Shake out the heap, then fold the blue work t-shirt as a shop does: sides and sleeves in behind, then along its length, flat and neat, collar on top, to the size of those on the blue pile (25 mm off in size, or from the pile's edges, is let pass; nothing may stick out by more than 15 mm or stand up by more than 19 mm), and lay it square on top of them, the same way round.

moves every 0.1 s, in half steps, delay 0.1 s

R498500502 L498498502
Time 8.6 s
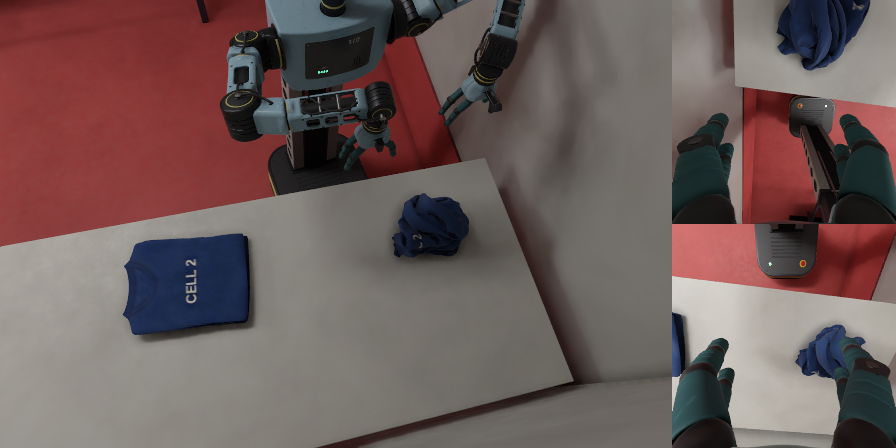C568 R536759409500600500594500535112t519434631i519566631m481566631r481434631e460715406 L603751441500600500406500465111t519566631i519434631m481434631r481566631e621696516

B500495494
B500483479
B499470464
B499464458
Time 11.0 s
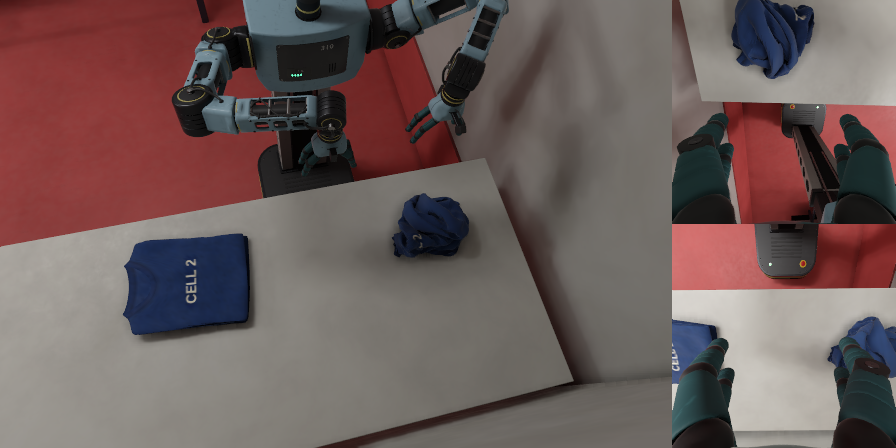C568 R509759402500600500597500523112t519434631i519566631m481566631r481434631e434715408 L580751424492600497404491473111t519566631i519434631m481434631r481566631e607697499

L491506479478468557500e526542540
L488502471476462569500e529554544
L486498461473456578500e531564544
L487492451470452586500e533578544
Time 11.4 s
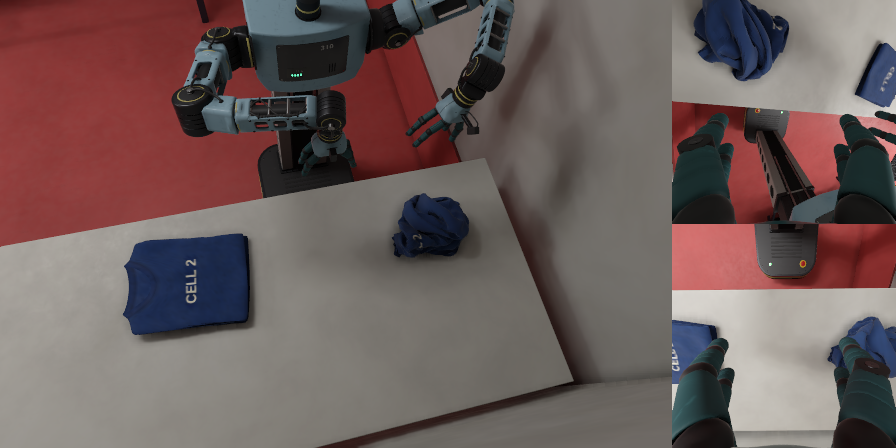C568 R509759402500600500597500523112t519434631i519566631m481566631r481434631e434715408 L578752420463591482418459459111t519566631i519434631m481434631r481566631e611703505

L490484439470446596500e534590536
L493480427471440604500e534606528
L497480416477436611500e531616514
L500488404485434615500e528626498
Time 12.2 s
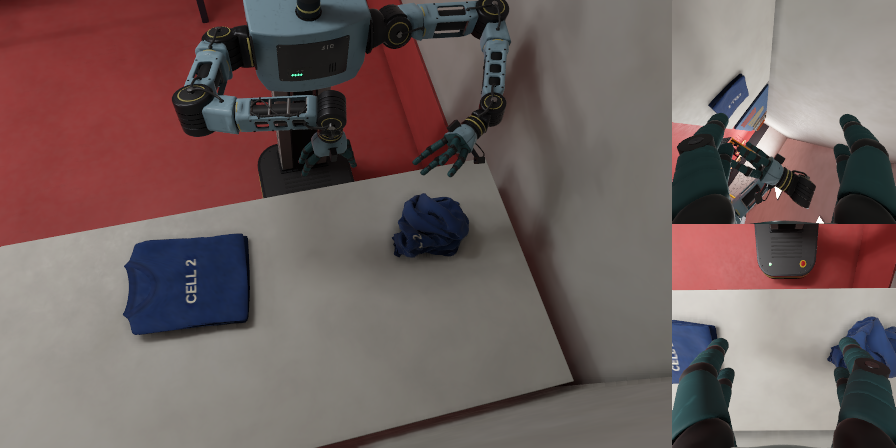C568 R509759402500600500597500523112t519434631i519566631m481566631r481434631e434715408 L576749393432511428536420453111t519566631i519434631m481434631r481566631e620736510

L397620389560456590500e489592389
L360644401574462569500
L359636413576460537500e471548364
L395592425562454500500
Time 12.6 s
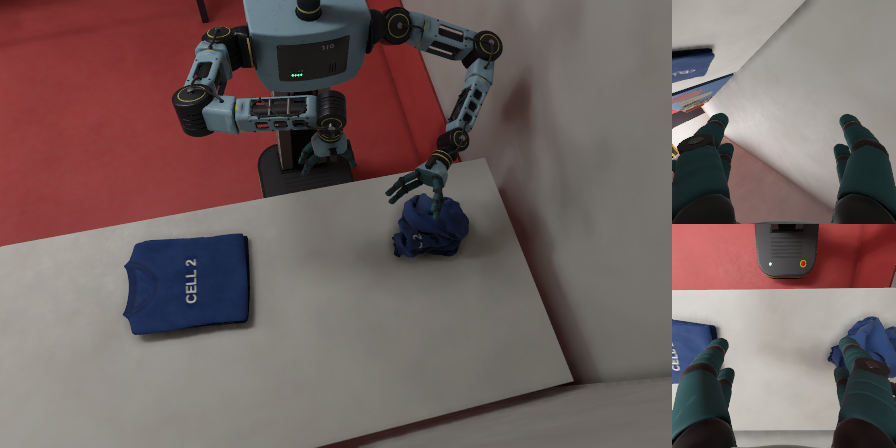C568 R509759402500600500597500523112t519434631i519566631m481566631r481434631e434715408 L562767374448506415578464449111t519566631i519434631m481434631r481566631e619752494

L446538438548448467500
L489494455537446448500e470482402
L514466475532448440500e470476412
L524456496534450440500e467474418
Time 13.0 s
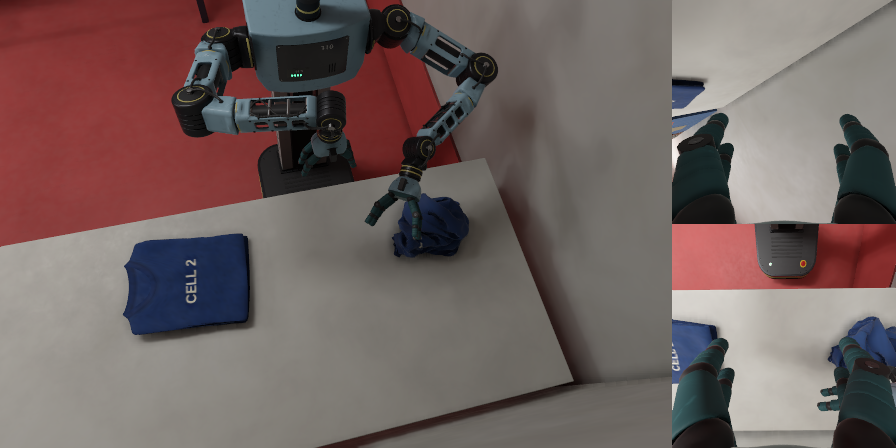C568 R509759402500600500597500523112t519434631i519566631m481566631r481434631e434715408 L554775363475534409586465463111t519566631i519434631m481434631r481566631e615755476

L533466516545452447500
L546502533568448468500e465454426
L553540547584442497500e468444436
L553560555589438520500e473442450
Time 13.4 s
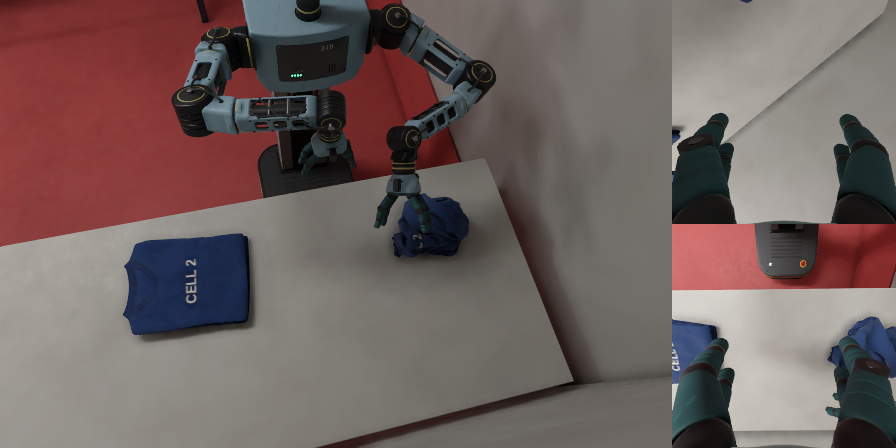C568 R509759402500600500597500523112t519434631i519566631m481566631r481434631e434715408 L561773365509560420584452474111t519566631i519434631m481434631r481566631e610750464

L546558559584436533500e478444463
L538542561576438539500e482442469
Re502502500 L528524560568440538500e483448477
Re504502500 L519506555558444536500e485452481
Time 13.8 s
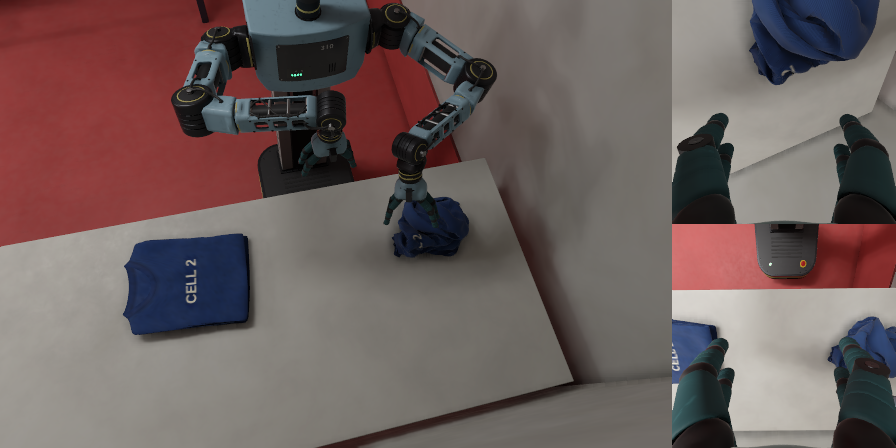C568 R509759402500600500597500523112t519434631i519566631m481566631r481434631e434715408 L568783375516590459596477488111t519566631i519434631m481434631r481566631e607741458

L511494549550448531500e487456487
L505484542542456527500e487464487
L502480534535462524500e489472489
L500480526527470520500e491476491
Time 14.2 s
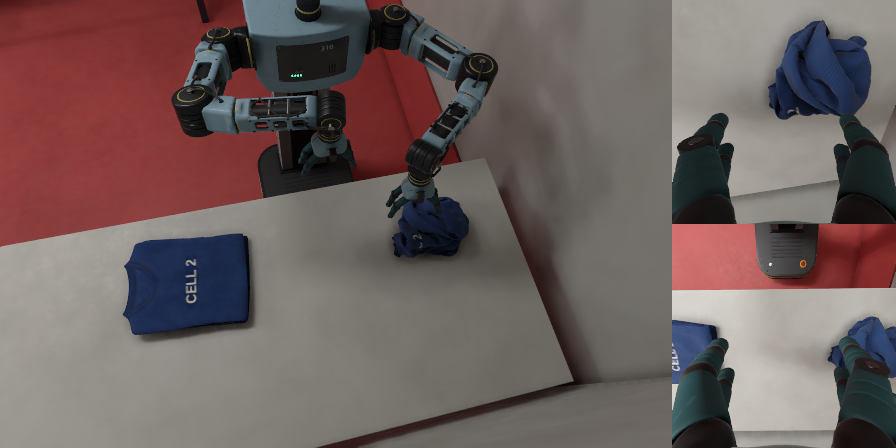C568 R509759402500600500597500523112t519434631i519566631m481566631r481434631e434715408 L570783383508599488599493511111t519566631i519434631m481434631r481566631e605734456

L499484520519478515500e492480494
L499486514513486509500
hold
hold
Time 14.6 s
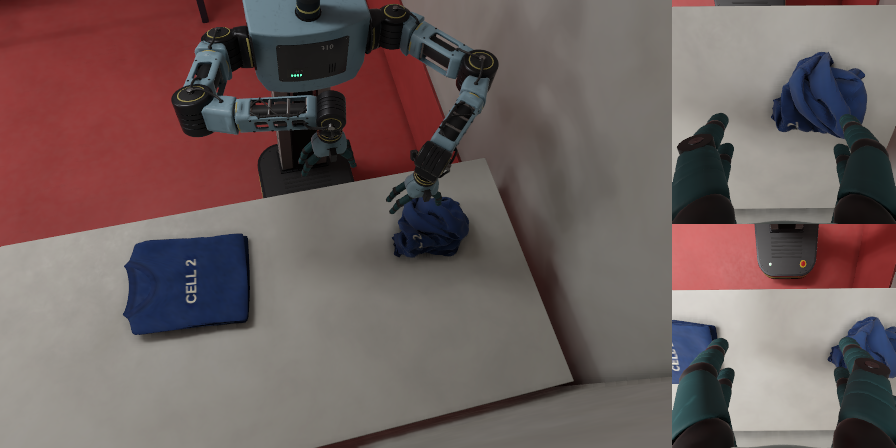C568 R509759402500600500597500523112t519434631i519566631m481566631r481434631e434715408 L570781386501600499598500522111t519566631i519434631m481434631r481566631e604730455

hold
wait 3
L496498502
L496498504
hold
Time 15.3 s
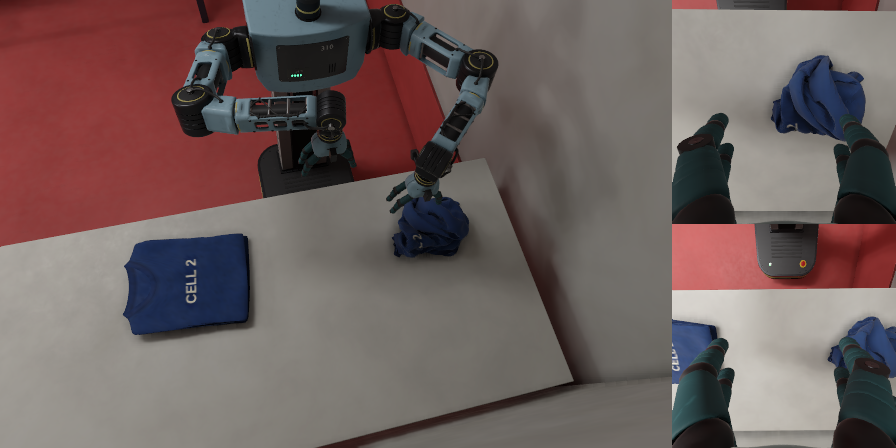C568 R509759402500600500597500523112t519434631i519566631m481566631r481434631e434715408 L570780387500600500597500523111t519566631i519434631m481434631r481566631e604730455

hold
hold
L494512496t500495500i500505500m500505500r500495500
L491528489t500488500i500512500m500512500r500488500
L487540483t500488500i500512500m500512500r500488500
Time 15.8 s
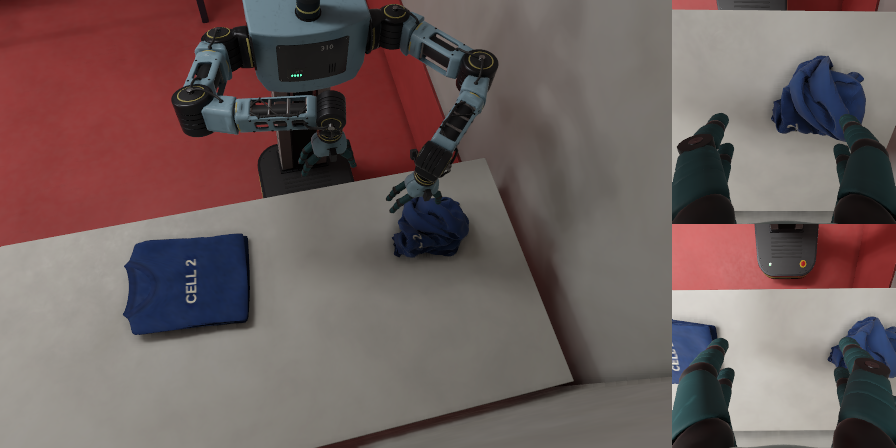C568 R509759402500600500597500523112t519434631i519566631m481566631r481434631e434715408 L570780387500600500597500523111t519565631i519435631m481435631r481565631e604730455

L487544481t500489500i500511500m500511500r500489500
L485546481t500489500i500511500m500511500r500489500
L485546481t500489500i500511500m500511500r500489500
L487546481t500489500i500511500m500511500r500489500
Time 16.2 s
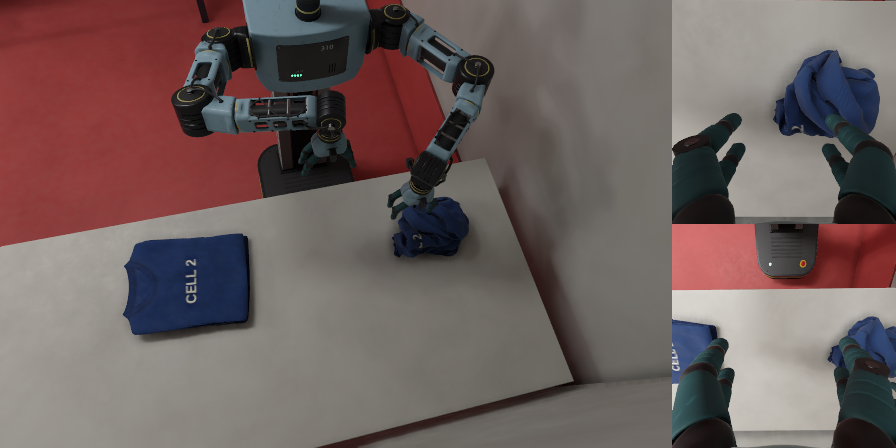C568 R509759402500600500597500523112t519434631i519566631m481566631r481434631e434715408 L568787383500600501597500523084t519549631i519449631m481449631r481551631e602733452

L485544481t500489500i500511500m500511500r500489500
L487546481t500489500i500511500m500511500r500489500
L485546481t500488500i500511500m500511500r500489500
L487546481t500495500i500511500m500511500r500489500
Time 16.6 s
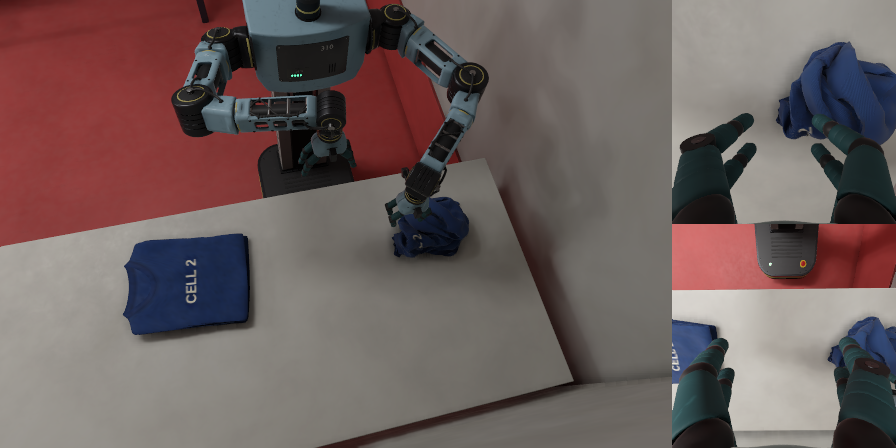C568 R509759402500600500597500523112t519434631i519566631m481566631r481434631e434715408 L566795380500600501597500523057t519535631i519462632m481462632r481538632e599736449

L489546483t500496500i500505500m500505500r500495500
L491544487r500498499
L495546492t500493498i500507498m500507498r500493498e487516491
L496544494t500499500i500502500m500502500r500498500e488514493
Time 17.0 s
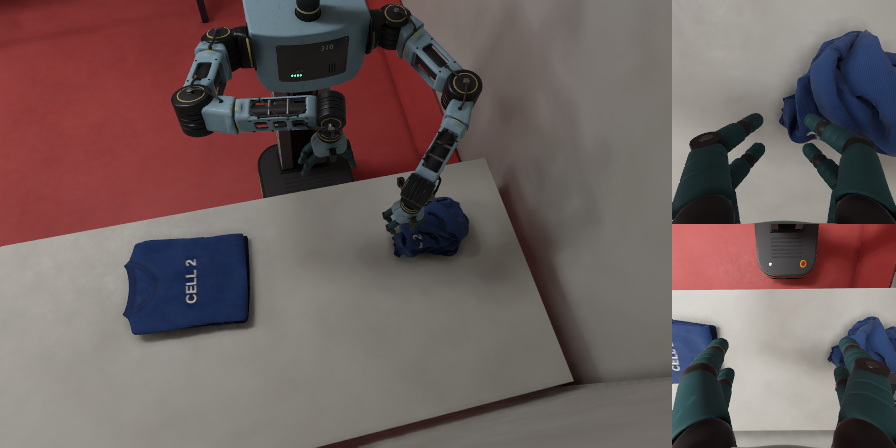C568 R509759402500600500597500523112t519434631i519566631m481566631r481434631e434715408 L564802377500600501597500523041t519528632i519470632m481470632r481529631e596740446

L498546496i500501500m500501500
L500546496
L502546498t500501500
L502546498
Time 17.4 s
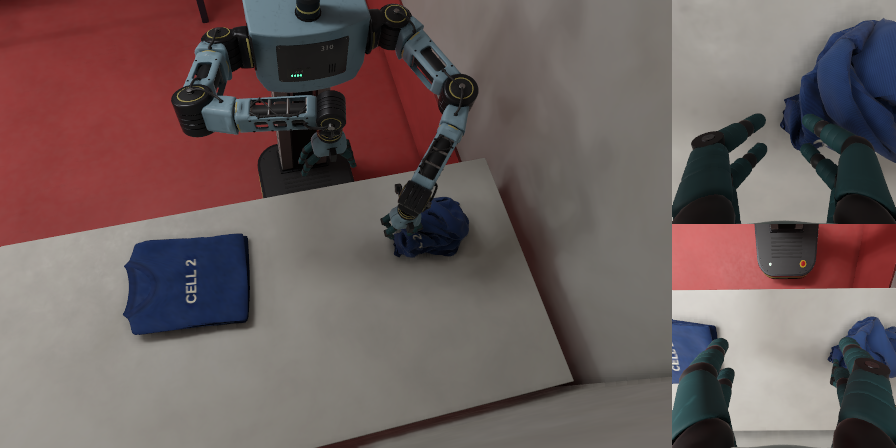C568 R509759402500600500597500523112t519434631i519566631m481566631r481434631e434715408 L564810376500600501597500523037t519527631i519473631m481473631r481527631e594742445

L502546500
L500546498
L500544498
L500530500
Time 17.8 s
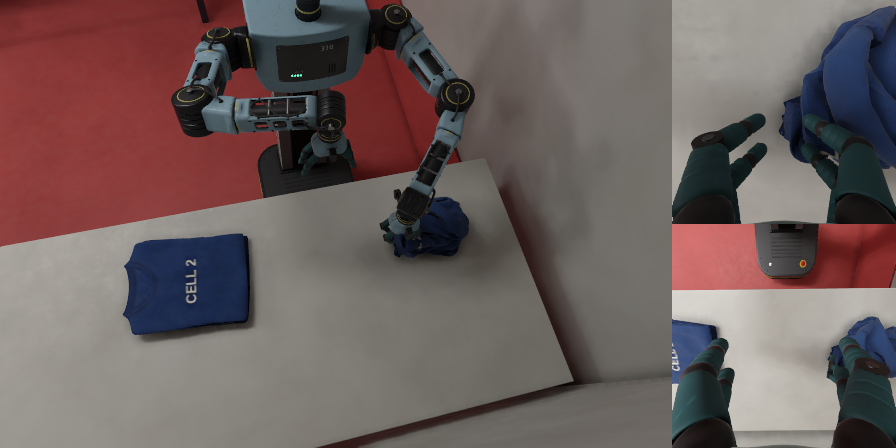C568 R509759402500600500597500523112t519434631i519566631m481566631r481434631e434715408 L565817375500600501597500523038t519527631i519473631m481473631r481527631e593746445

hold
hold
hold
hold
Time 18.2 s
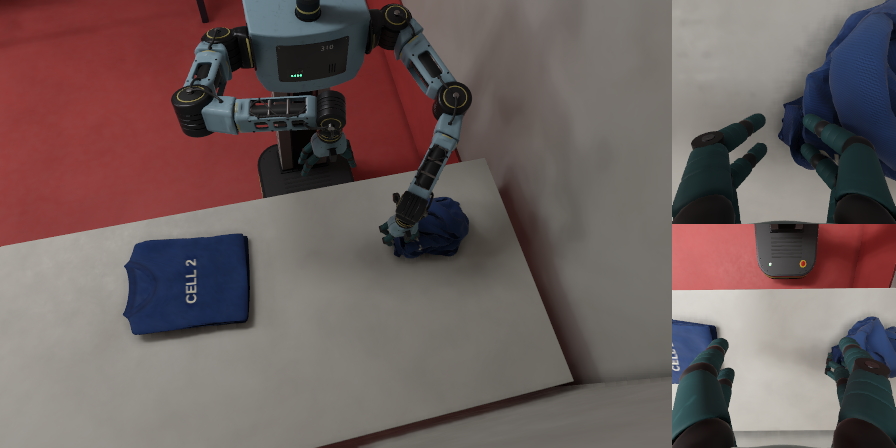C568 R509759402500600500597500523112t519434631i519566631m481566631r481434631e434715408 L565821375500600500597500523038t519527631i519473631m481473631r481527631e592748444

L500500502
L500504502
L498508502
L498512502
L498514502
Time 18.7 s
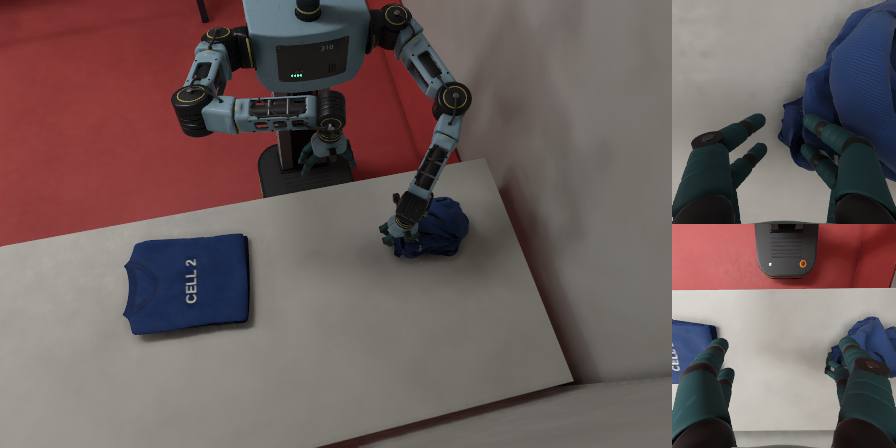C568 R509759402500600500597500523112t519434631i519566631m481566631r481434631e434715408 L565822375500600500597500523038t519527631i519473631m481473631r481527631e592748444

L498514502
L500514504
L500514504
L500514502
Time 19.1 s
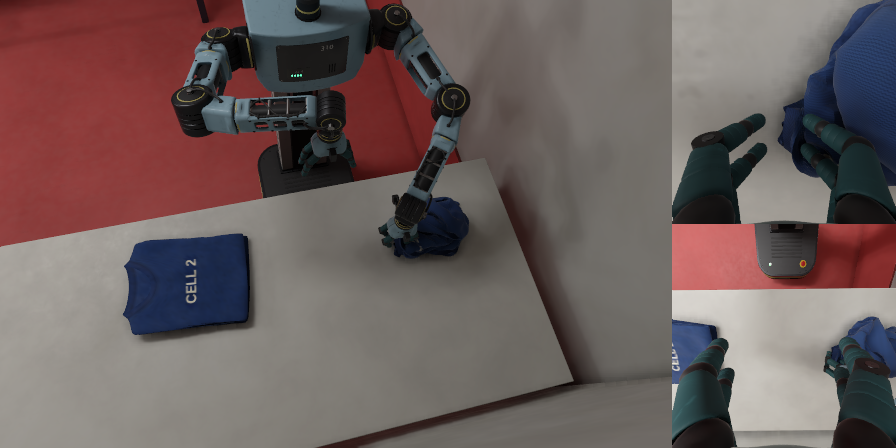C568 R509759402500600500597500523112t519434631i519566631m481566631r481434631e434715408 L565824375500600500597500523038t519527631i519473631m481473631r481527631e591749444

L498514502
L498516502
L498516504
L500516504
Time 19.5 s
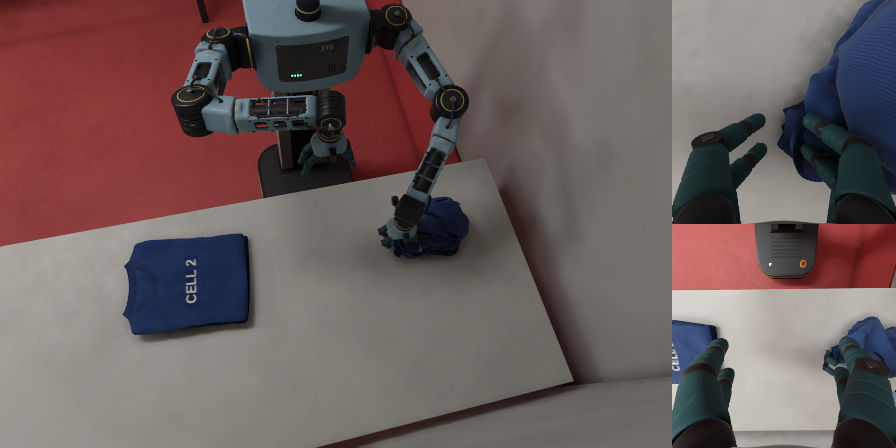C568 R509759402500600500597500523112t519434631i519566631m481566631r481434631e434715408 L565827375500600500597500523038t519527631i519473631m481473631r481527631e591750444

L500516504
L500516502r500500499
L500516502
L500516502
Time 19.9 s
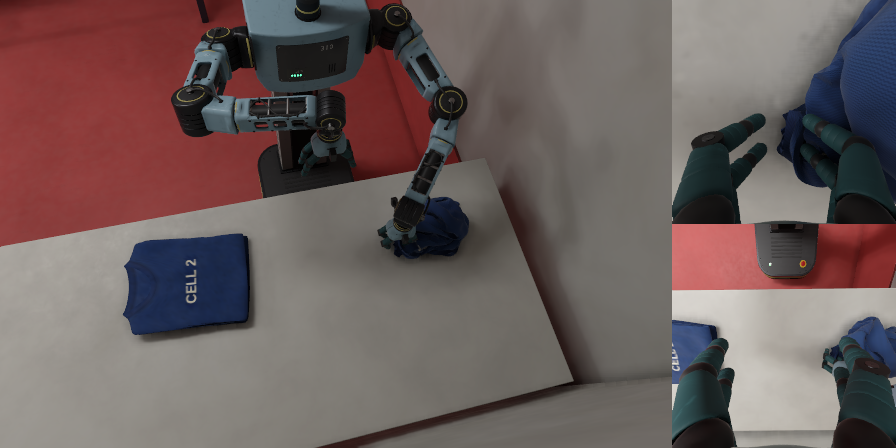C568 R509759402500600500597500523112t519434631i519566631m481566631r481434631e434715408 L565829375500600500597499523038t519527631i519473631m481473631r481527631e590752444

L500516502
L500516502
L500496502r500500501
hold
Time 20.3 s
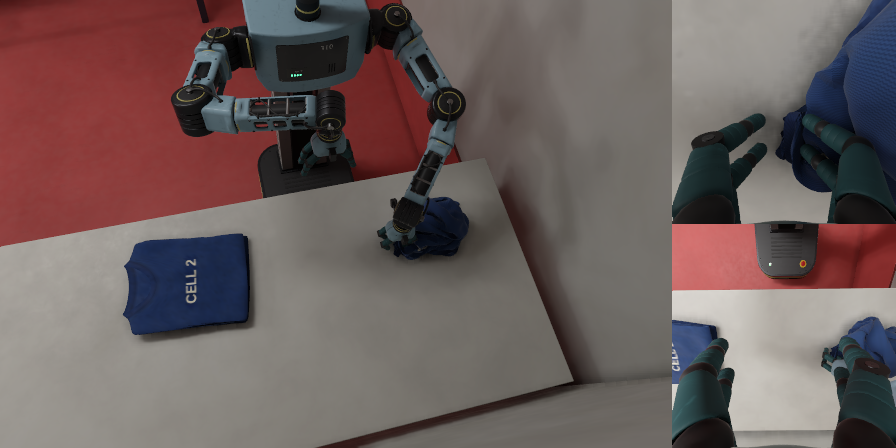C568 R509759402500600500597500523112t519434631i519566631m481566631r481434631e434715408 L565831375501600500597499523037t519527631i519473631m481473631r481527630e589753444

hold
Lr500501501
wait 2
Lr500501501
hold
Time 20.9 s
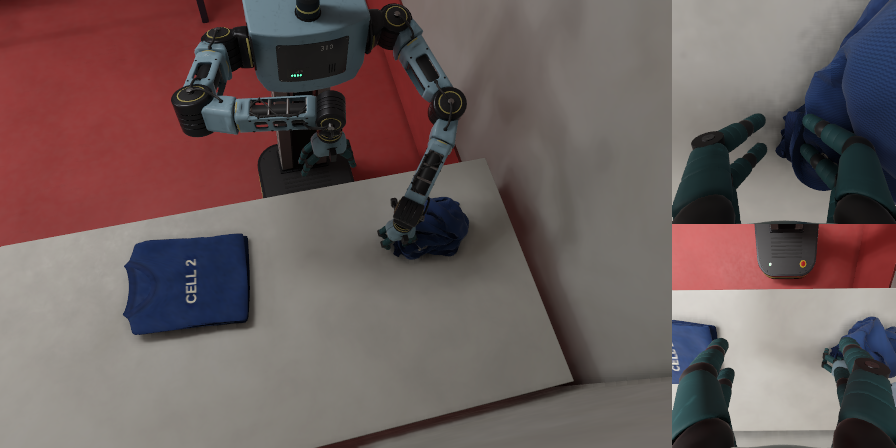C568 R509759402500600500597500523112t519434631i519566631m481566631r481434631e434715408 L565830375501600500597499523038t519527631i519473631m481473631r481527632e590752444

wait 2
Lt500495500i500505500m500505500r500494500
hold
Lt500495500i500505500m500505500r500494500
L500502502t500495500i500505500m500505500r500494500
Lt500495500i500505500m500505500r500494500
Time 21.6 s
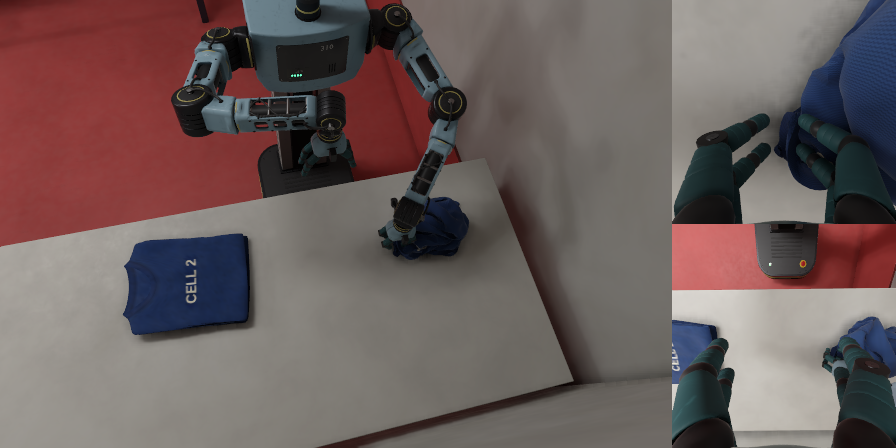C568 R509759402500600500597500523112t519434631i519566631m481566631r481434631e434715408 L565830375501600500597499523027t519522631i519478631m481478631r481521631e590752444

Lt500495500i500505500m500505500r500494500
Lt500495500i500505500m500505500r500494500
Lt500495500i500505500m500505500r500494500
L498502502t500495500i500505500m500505500r500494500
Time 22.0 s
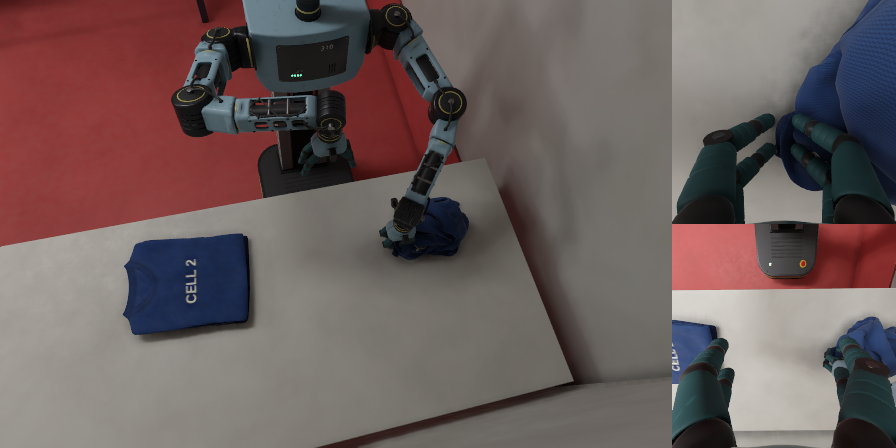C568 R509759402500600500597500523112t519434631i519566631m481566631r481434631e434715408 L565830375500600500597499523015t519515631i519484631m481484631r481515631e590752444

Lt500495500i500505500m500505500r500494500
Lt500495500i500505500m500505500r500494500
Lt500495500i500505500m500505500r500494500
Lt500495500i500505500m500505500r500494500
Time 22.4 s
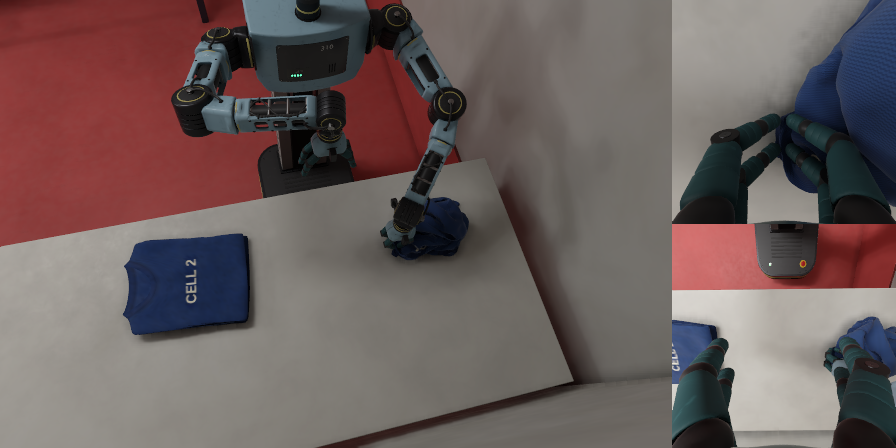C568 R509759402500600500597500523112t519434631i519566631m481566631r481434631e434715408 L565831375500600500597500523003t519509631i519489631m481489631r481509632e590753444

Lt500495500i500505500m500506500r500494499
L500502502t500495500i500505500m500506499r500493499
Lt500494500i500506500m500508499r500493499
Li500507499m500504498r500497498
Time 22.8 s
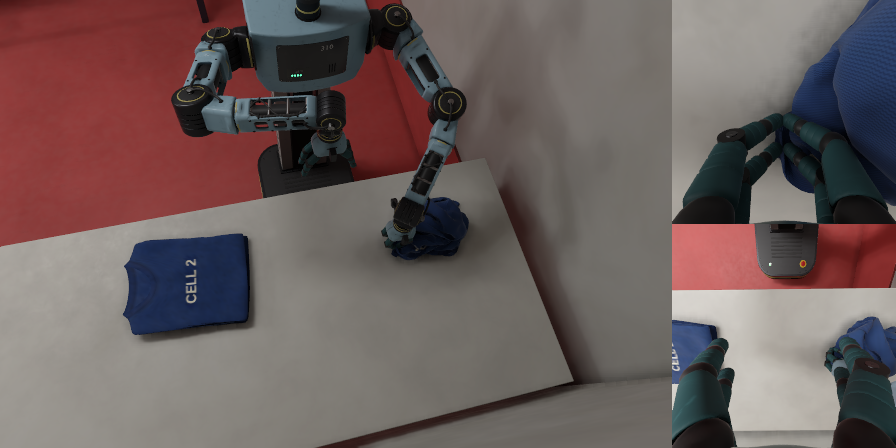C568 R509759402500600500597500523112t519434631i519566631m481566631r481434631e434715408 L565831375500600500597500523000t519505632i519492632m481491633r481507633e590753444

Lt500493496i500511495m500512495r500488494
Lt500483490i500525485m500526485r500473485
L498502502t500475484i500536474m500537475r500462474
Lt500473483i500538471m500540471r500459470
Lt500474483
hold
L498502504
hold
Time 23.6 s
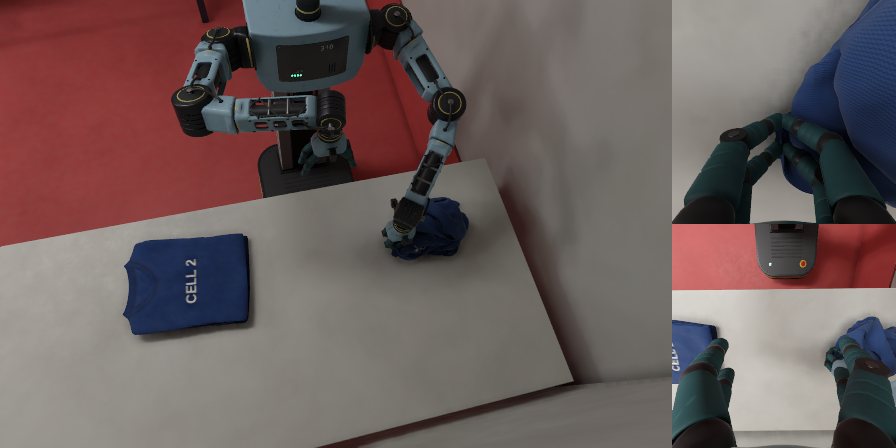C568 R509759402500600500597500523112t519434631i519566631m481566631r481434631e434715408 L565831375500600500597500523000t519503631i519494632m481491633r481506633e590753444

hold
L500502502
hold
hold
L498502502
hold
hold
hold
L500502502
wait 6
L498504502
hold
L498502502
hold
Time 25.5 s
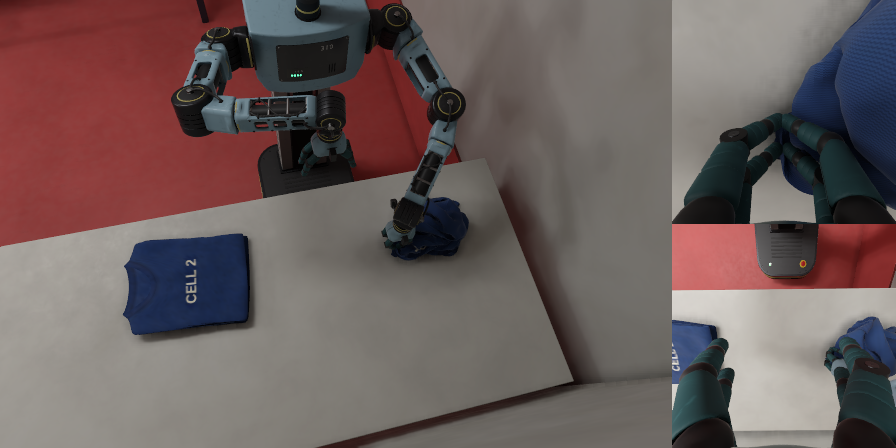C568 R509759402500600500597500523112t519434631i519566631m481566631r481434631e434715408 L565832375500600500597500523000t519503631i519494632m481491633r481506633e589753444

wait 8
L500478504
L502456506
L501436508
L503428508
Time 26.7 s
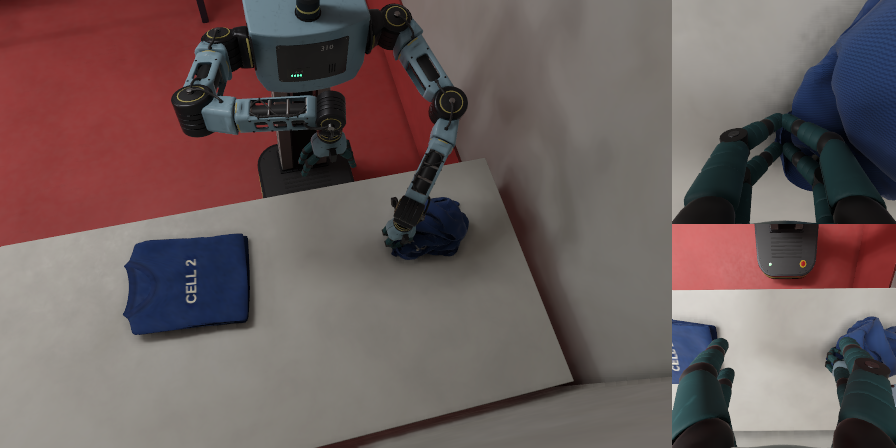C568 R509759402500600500597500523112t519434631i519566631m481566631r481434631e434715408 L565828375500600500597500523000t519503631i519494632m481491633r481506633e590752444

L503424510
L503422508i500538471
L503422508
L503420510500500500500
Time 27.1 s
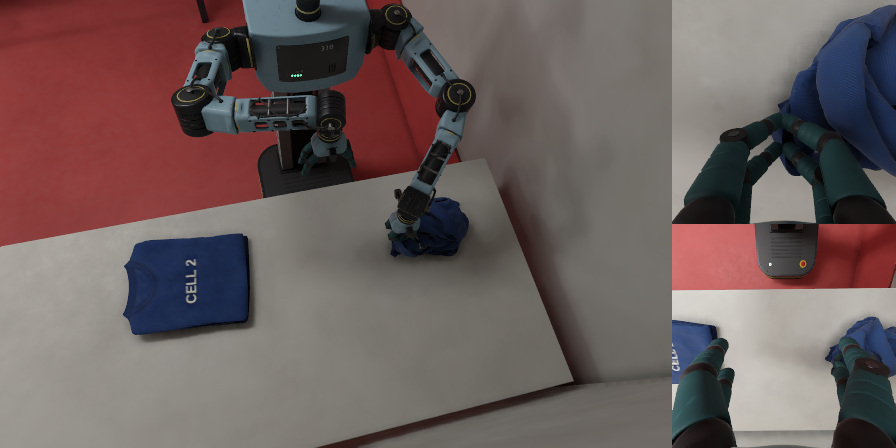C568 R509759402500600500597500523112t519434631i519566631m481566631r481434631e434715408 L566816376500600500597500523000t519503631i519494632m481491633r481506633e594747446

L505420512496500500500e519462511
L509418513490500499500e529460522
L513418517486500497500
L517416519486500497500
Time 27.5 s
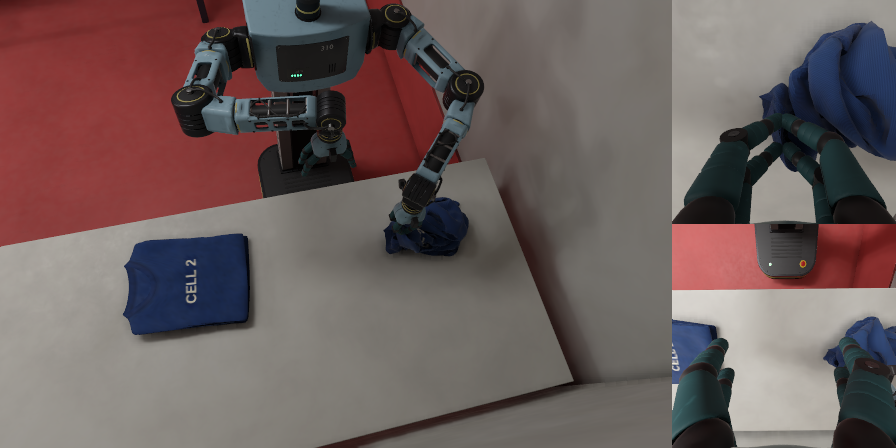C568 R509759402500600500597500523112t519434631i519566631m481566631r481434631e434715408 L567804378501600497597500523000t519503631i519494632m481491633r481506633e598741448

L517414519486498497500
L517418517486498497500
L511440513490500497500
L505466508494500498500
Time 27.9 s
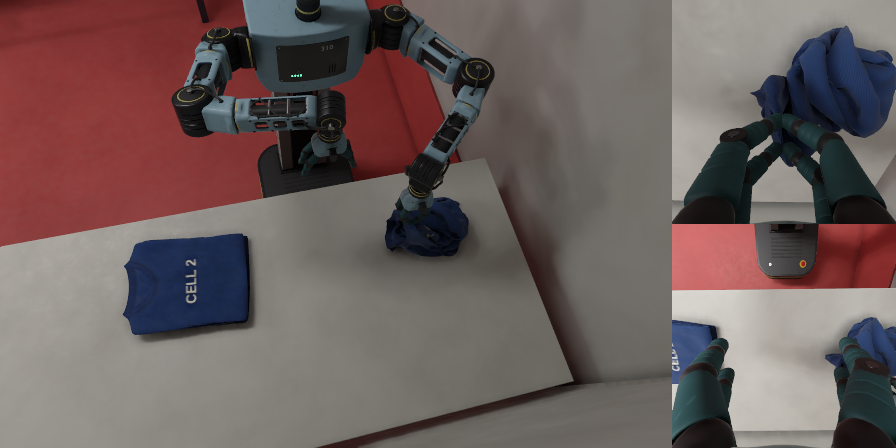C568 R509759402500600500597500523112t519434631i519566631m481566631r481434631e434715408 L570791380502599488597501523000t519503631i519494632m481491633r481506633e604736454

hold
hold
hold
hold
hold
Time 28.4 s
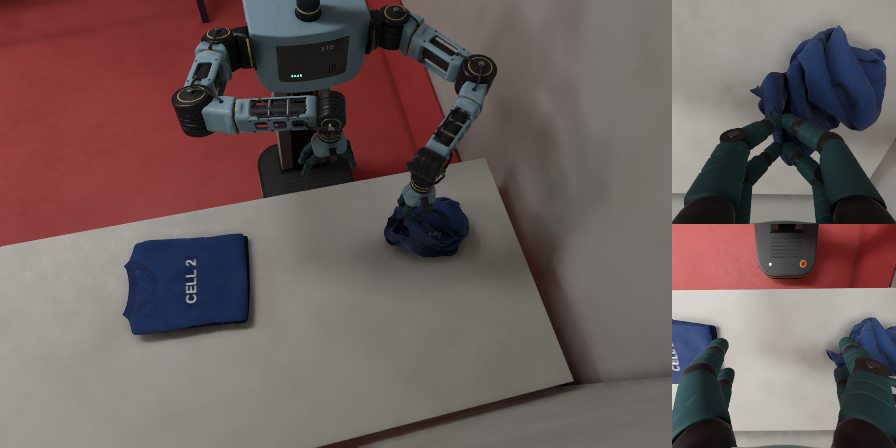C568 R509759402500600500597500523112t519434631i519566631m481566631r481434631e434715408 L570788381503599487597500523000t519503631i519494632m481491633r481506633e605735456

L498498502
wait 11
L498468506492500499500
L497440512486500497500
L497414516480500495500e516466525
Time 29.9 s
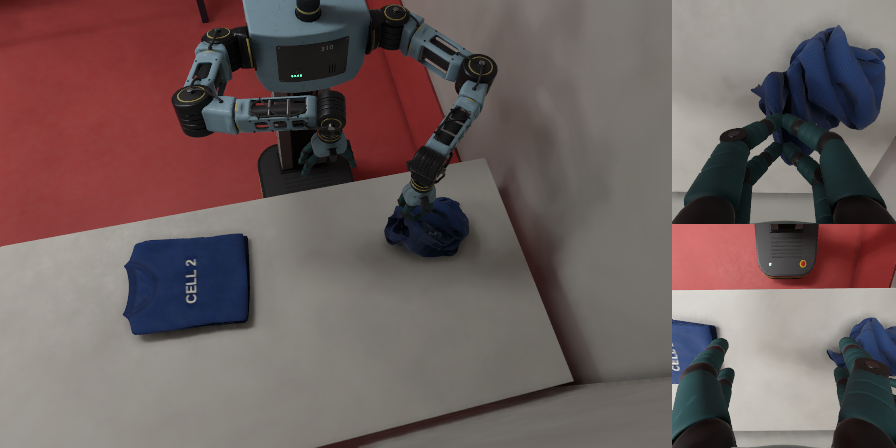C568 R509759402500600500597500523112t519434631i519566631m481566631r481434631e434715408 L570786381503599485597500523000t519503631i519494632m481491633r481506633e605735456

L497406518480500495500
L497404518480500495500
L497404516480500495500
L497402516478502495500
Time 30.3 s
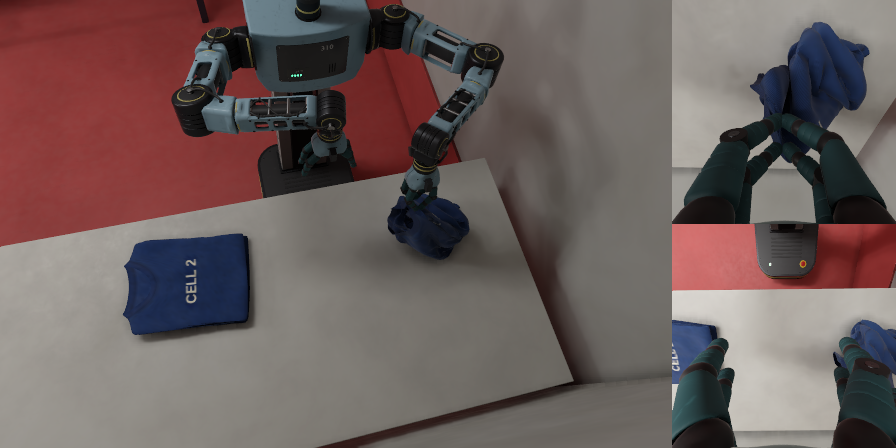C568 R509759402500600500597500523112t519434631i519566631m481566631r481434631e434715408 L570772383506596474597500523000t519503631i519494632m481491633r481506633e608730460

L497402516478500495500
L497402516478500495500
L497402516478500495500e505468520
L495402516476500494500e505470520
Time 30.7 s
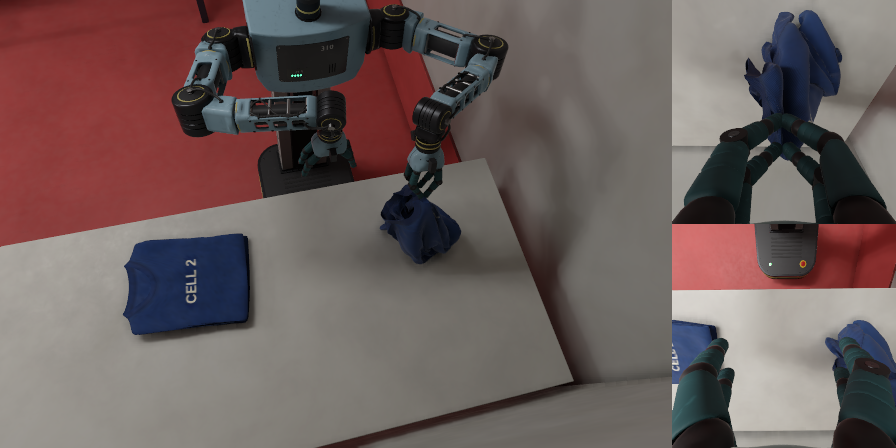C568 R509759402500600500597500523112t519434631i519566631m481566631r481434631e434715408 L570757385508593463597500523000t519503631i519494632m481491633r481506633e610725464

L493404516474500494500e503468520
L491404515470500492500
L489404513470500492500
L489406513468500492500
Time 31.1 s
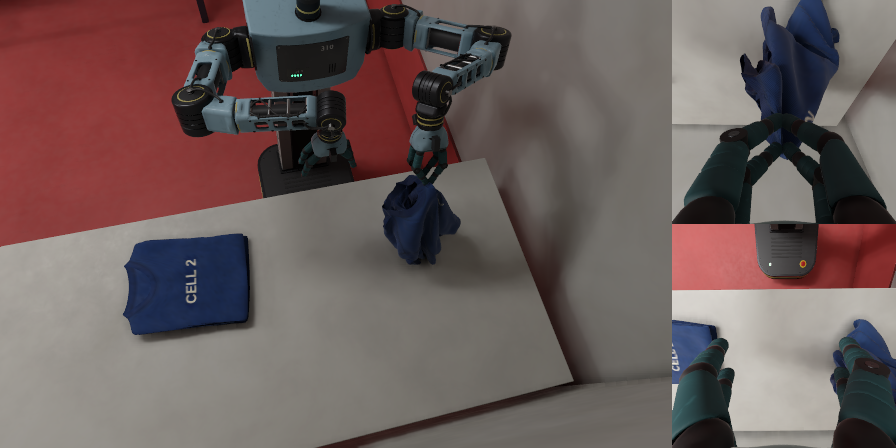C568 R509759402500600500597500523112t519434631i519566631m481566631r481434631e434715408 L570741386512586450597500523000t519503631i519494632m481491633r481506633e610720468

L489406511468500492500
L489406511468500492500
L487406511468500492500
L487406513468500492500
